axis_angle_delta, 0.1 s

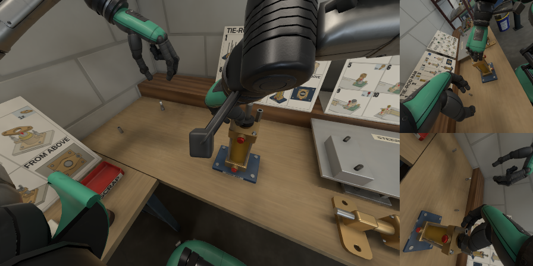R 410 77 1047, 43 -28 -85, 43 90 -8, 14, tips 15 32 124, 24 61 125, 5 62 125, -10 41 59, -22 40 53. L 437 290 1123, 1 -1 -100, -35 94 -1, 40, tips 15 -20 125, 23 -74 125, 6 -75 126, -10 -41 66, -22 -39 60. Base. Head 24 36. Camera 154 36 1257, 63 33 -71, 40 -91 -7

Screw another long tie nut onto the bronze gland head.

right position: 0.1 -0.2 -0.1; rotation: 0.02 0.01 1.00 25.6; gripper: 1.4; thumb: 0.0 0.1 0.1; index: 0.0 -0.1 0.0; middle: 0.1 -0.2 0.0; ring: 0.0 -0.1 0.6; little: 0.0 0.0 0.5
left position: 0.0 0.0 0.0; rotation: 0.94 0.35 -0.06 0.1; gripper: 4.0; thumb: 0.0 0.0 0.0; index: 0.0 0.0 0.1; ring: 0.0 0.0 0.0; little: 0.0 -0.1 0.0
base: 0.0 0.0 0.0
